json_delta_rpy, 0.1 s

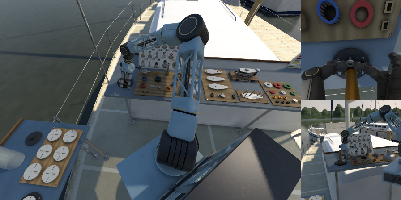R 760 -130 41, 4 10 -99, -70 71 4, 16, tips 0 -22 158, 30 110 167, 0 17 160, -30 111 168. Base. Camera 2 161 770, 50 -34 -79, -56 -83 0

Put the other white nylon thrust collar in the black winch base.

{"arm": {"position": {"x": -0.2, "y": 0.2, "z": -3.6}, "rotation": {"roll": 0.9, "pitch": -0.9, "yaw": 0.0}, "grip": 0.01}}
